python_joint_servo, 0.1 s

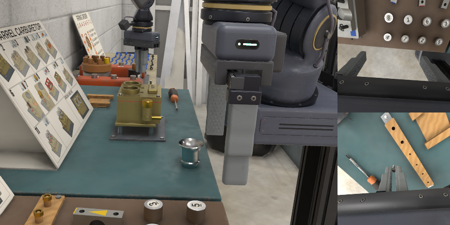R joints 2 25 -12 119 -26 34 -50, 381 -282 898, 0 0 -100, 86 -51 0, 8. L joints 39 14 -23 93 -5 57 -59, 260 587 989, 0 0 -100, 0 -100 0, 110. Torso joints 543. Base. Camera 331 936 1128, -4 -95 -30, -100 3 5
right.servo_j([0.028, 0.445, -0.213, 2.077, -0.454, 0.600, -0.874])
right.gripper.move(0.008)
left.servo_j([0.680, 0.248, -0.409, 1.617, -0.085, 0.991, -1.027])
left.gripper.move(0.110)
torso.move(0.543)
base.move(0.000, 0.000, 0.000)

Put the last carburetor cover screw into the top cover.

right.servo_j([-0.073, 0.411, -0.174, 2.145, -0.497, 0.619, -0.856])
right.gripper.move(0.000)
